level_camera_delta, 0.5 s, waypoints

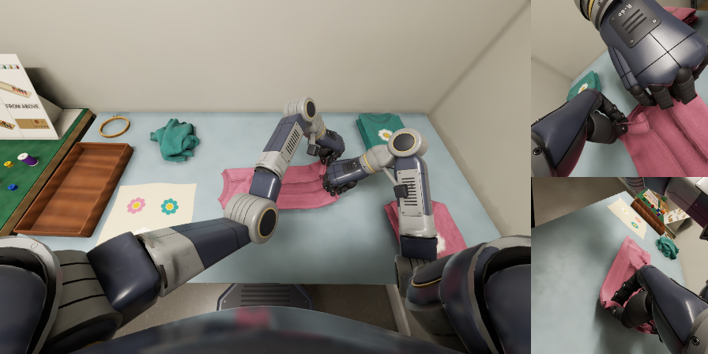R 212 550 286, -1 100 0, -100 -1 0, 1, tips 15 30 124, 21 46 124, 6 46 125, -13 47 122, -28 49 109. L 212 550 405, 4 100 0, -100 4 0, 0, tips 15 -40 124, 22 -51 126, 5 -51 126, -12 -47 121, -28 -49 109. Base. Head 0 58. Camera 630, 0 85 53, 100 0 0

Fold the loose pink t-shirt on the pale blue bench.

R481482500501500497499t504532487i498484492m499492496r500500500l500500500 L480482499500500497500t504467484i497520491m500509495r500499500l500499501 B500500500
